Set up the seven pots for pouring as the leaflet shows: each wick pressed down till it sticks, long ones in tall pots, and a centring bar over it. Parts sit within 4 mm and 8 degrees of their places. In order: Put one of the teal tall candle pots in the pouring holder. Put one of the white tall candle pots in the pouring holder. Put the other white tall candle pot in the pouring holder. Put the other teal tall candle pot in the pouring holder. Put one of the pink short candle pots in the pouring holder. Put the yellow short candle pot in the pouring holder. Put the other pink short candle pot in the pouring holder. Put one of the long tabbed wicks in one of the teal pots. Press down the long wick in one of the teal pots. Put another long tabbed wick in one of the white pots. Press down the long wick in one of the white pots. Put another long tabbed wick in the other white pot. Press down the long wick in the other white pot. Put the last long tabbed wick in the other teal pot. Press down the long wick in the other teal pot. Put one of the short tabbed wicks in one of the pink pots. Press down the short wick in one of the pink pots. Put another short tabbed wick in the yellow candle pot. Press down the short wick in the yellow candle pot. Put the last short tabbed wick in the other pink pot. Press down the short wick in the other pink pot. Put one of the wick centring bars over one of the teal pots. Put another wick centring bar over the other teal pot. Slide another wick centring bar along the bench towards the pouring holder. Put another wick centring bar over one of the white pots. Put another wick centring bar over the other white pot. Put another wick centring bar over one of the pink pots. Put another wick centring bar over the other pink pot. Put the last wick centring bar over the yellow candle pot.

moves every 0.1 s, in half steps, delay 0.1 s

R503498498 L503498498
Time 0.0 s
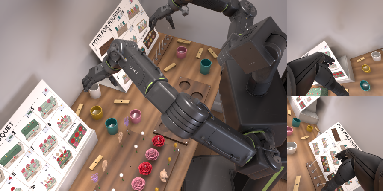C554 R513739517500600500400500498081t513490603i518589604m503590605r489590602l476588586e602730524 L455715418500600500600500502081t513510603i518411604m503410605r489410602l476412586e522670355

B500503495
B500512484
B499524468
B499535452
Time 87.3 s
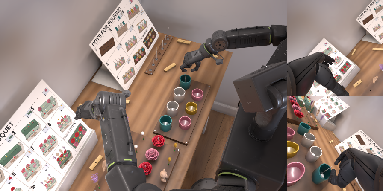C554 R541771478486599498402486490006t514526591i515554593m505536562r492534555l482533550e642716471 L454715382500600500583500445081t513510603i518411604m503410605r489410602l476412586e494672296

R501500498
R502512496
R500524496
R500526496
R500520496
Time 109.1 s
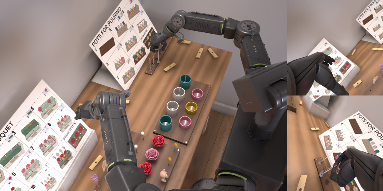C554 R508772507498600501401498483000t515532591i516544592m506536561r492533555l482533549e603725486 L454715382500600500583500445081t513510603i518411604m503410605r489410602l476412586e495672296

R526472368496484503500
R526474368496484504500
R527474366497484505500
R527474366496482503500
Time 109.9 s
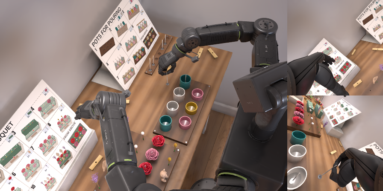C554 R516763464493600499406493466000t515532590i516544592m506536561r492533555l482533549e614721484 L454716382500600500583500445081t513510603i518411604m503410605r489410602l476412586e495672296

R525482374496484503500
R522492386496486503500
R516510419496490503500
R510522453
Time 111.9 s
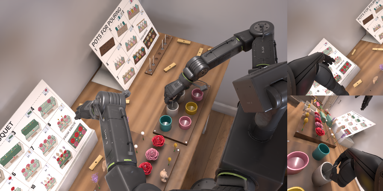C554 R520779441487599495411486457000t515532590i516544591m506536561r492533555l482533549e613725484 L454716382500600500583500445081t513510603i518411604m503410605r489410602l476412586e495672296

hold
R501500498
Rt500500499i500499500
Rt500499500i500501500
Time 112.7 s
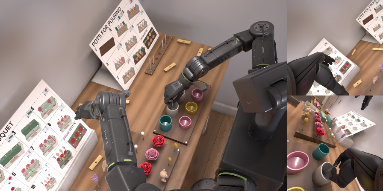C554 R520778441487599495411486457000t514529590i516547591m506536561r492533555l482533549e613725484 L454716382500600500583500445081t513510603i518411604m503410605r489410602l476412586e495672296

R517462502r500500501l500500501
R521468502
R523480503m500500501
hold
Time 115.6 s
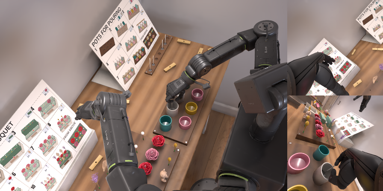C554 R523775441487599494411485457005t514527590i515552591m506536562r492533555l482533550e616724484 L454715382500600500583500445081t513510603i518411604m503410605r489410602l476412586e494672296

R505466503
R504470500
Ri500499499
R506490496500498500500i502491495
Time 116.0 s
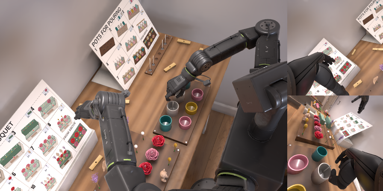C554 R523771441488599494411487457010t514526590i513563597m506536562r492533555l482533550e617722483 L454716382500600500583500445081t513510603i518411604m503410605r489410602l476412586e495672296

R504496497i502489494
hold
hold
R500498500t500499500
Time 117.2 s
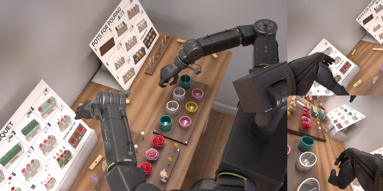C554 R515771463492600496406491467007t514525590i515553592m506536562r492533555l482533550e613724485 L454715382500600500583500445081t513510603i518411604m503410605r489410602l476412586e495672296

R452506619504520493500
R451506621505520494500
R451506621505520494500
R451506621504520493500
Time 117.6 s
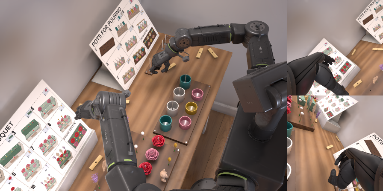C554 R506772483496600498403495477007t514525590i515553592m506536562r492533555l482533550e604727486 L454715382500600500583500445081t513510603i518411604m503410605r489410602l476412586e495672296

R452506614504520493500
R456506606503518495500
R467510580504514496500e442504500
R478514552504510497500e458504499
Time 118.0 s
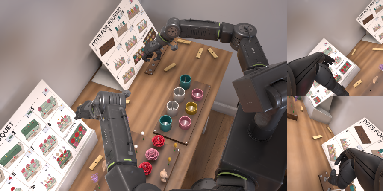C554 R499773501499600498401499487007t514525590i515553592m506536562r492533555l482533550e593729486 L454716382500600500583500445081t513510603i518411604m503410605r489410602l476412586e495672296

R489510526
hold
hold
hold
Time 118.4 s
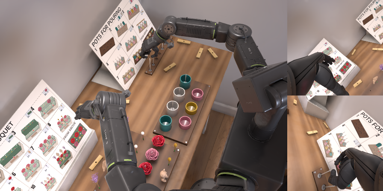C554 R497775505500600500401500490007t514525590i515553592m506536562r492533555l482533550e591729486 L454715382500600500583500445081t513510603i518411604m503410605r489410602l476412586e495672296

hold
R502502501
R502506501
R502514501
R503520499
R501522498
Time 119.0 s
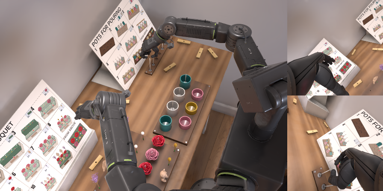C554 R497776505500600500401500490007t514525590i515553592m506536562r492533555l482533550e591730486 L454715382500600500583500445081t513510603i518411604m503410605r489410602l476412586e495672296

R501520498
hold
hold
hold
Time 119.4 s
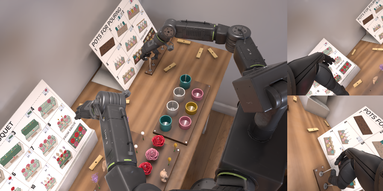C554 R497780505500600500401500490007t514525590i515553592m506536562r492533555l482533550e590731486 L454715382500600500583500445081t513510603i518411604m503410605r489410602l476412586e495672296

hold
R502500496t500505500i500495500
hold
Ri501495500
Ri501495500
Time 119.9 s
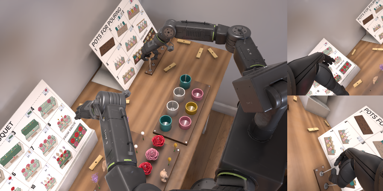C554 R497780505500600500401500490000t515530590i515549592m506536562r492533555l482533550e590731486 L454715382500600500583500445081t513510603i518411604m503410605r489410602l476412586e495672296

Rt500501500i501495500
Rt500502501i500495500
Rt500503500i500496499
Rt500504500
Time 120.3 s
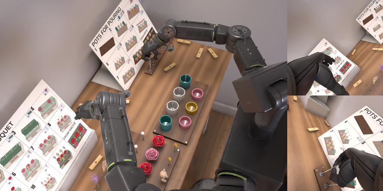C554 R497780505500600500401500490000t515531591i516544592m506536562r492533555l482533550e590731486 L454715382500600500583500445081t513510603i518411604m503410605r489410602l476412586e495672296

Rt500500499i500499499
Rt500499499m500500499r500500499l500500499
hold
R501496498
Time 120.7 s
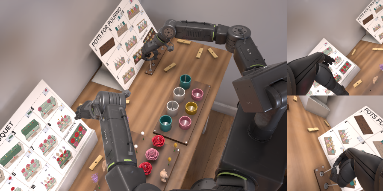C554 R497780505500600500401500490000t514531590i516544592m506536562r492533555l482533549e590731486 L454715382500600500583500445081t513510603i518411604m503410605r489410602l476412586e495672296

R502486496
R503472490500498500500
R507462463502492501500
R513458430501484503500
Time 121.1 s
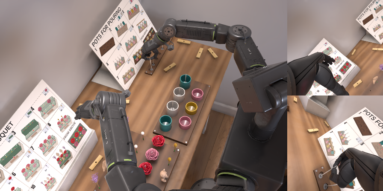C554 R498777504500600500401500488000t514531590i516544591m506536561r492533555l482533549e591730486 L454716382500600500583500445081t513510603i518411604m503410605r489410602l476412586e495672296

R520462398500476504500
R522468379498472504500
R524472371498470504500r500501499
R523474369497468505500
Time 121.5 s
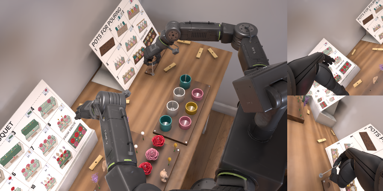C554 R501771486498600500403498474000t514531590i516544591m506536561r492534554l482533549e598728486 L454715382500600500583500445081t513510603i518411604m503410605r489410602l476412586e495672296

R524474367497468505500
R524474367496468504500
R527474366496468503500e502488501
R526474368496468503500e493492501
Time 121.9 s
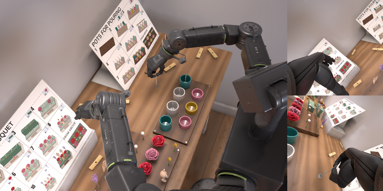C554 R505766462495600498411494455000t514531590i516544591m506536561r492534554l482533549e600727486 L454715382500600500583500445081t513510603i518411604m503410605r489410602l476412586e495672296

R526474368496468504500t501501500
R526474368496468504500
R526474368496468504500
R526476368496468504500t500501500
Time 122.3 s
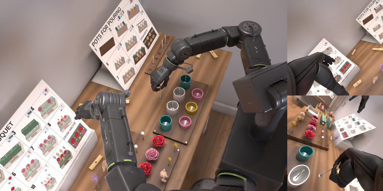C554 R509763443492600496419492442000t515531590i516544591m506536561r492534554l482533549e598727486 L454715382500600500583500445081t513510603i518411604m503410605r489410602l476412586e495672296

R523482373494468504500
R522492386495472502500
R514508418497480501500
R508522453497488501500
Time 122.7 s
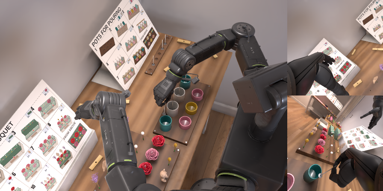C554 R512761424492599493429489430000t515531590i516544591m506536561r492534554l482533549e591728486 L454716382500600500583500445081t513510603i518411604m503410605r489410602l476412586e495672296

R505522480
hold
hold
hold
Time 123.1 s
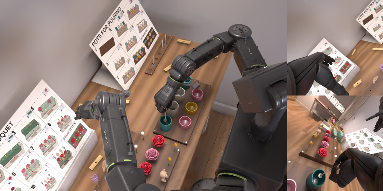C554 R512764421492599492431488428000t515531590i516544591m506536561r492534554l482533549e591730486 L454715382500600500583500445081t513510603i518411604m503410605r489410602l476412586e495672296

hold
R501514498501500498500
R501530498502500496500
R501556498503500495500
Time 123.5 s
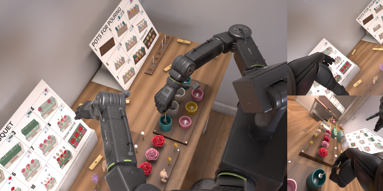C554 R512766421493599492431489428000t515531590i516544591m506536561r492534554l482533549e590731486 L454715382500600500583500445081t513510603i518411604m503410605r489410602l476412586e495672296

R500570500504500493500
R501568498
R501550498e495512497
R501528498
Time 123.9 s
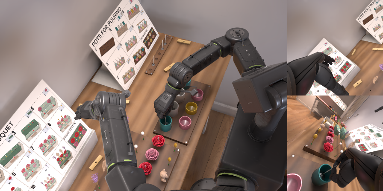C554 R512777421496600493431492428000t515531590i516544591m506536561r492534554l482533549e589734485 L454716382500600500583500445081t513510603i518411604m503410605r489410602l476412586e495672296

hold
hold
hold
hold
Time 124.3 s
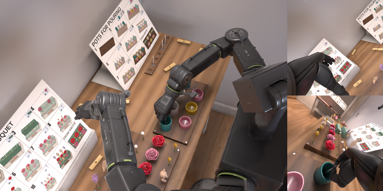C554 R512778421496600493431492428000t515531590i516544591m506536561r492534554l482533549e589734485 L454716382500600500583500445081t513510603i518411604m503410605r489410602l476412586e495672296

R501500498
Rt500499500i500501500
R503498499t500498500i500502500
R503482499498500504500t500497500i500503500
R504466500497500505500t500497500
R513462506496500509500t500496500i499507500r500500501
R522468513496500509500t500498500m500500501l500500501
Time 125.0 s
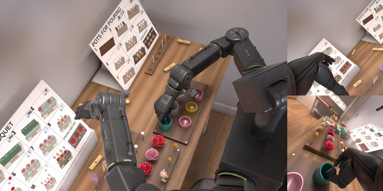C554 R512775422494600492431490428001t515528590i516547591m506536561r492534554l482533549e591733486 L454716382500600500583500445081t513510603i518411604m503410605r489410602l476412586e495672296

R521480511
Rr500500501
hold
hold
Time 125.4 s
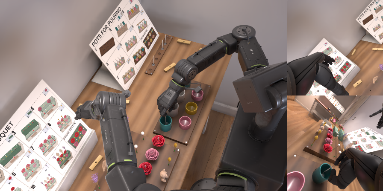C554 R515772423491599490431487429005t515526590i515552591m506536562r492534555l482533550e596731486 L454715382500600500583500445081t513510603i518411604m503410605r489410602l476412586e495672296

hold
hold
R503506499
R504514502499502502500
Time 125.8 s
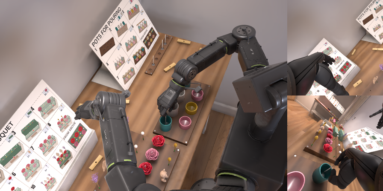C554 R515772423491599490431487429005t515526590i515552591m506536562r492534555l482533550e596731486 L454716382500600500583500445081t513510603i518411604m503410605r489410602l476412586e495672296

R502516501
R502514501
R499512497
R500514496
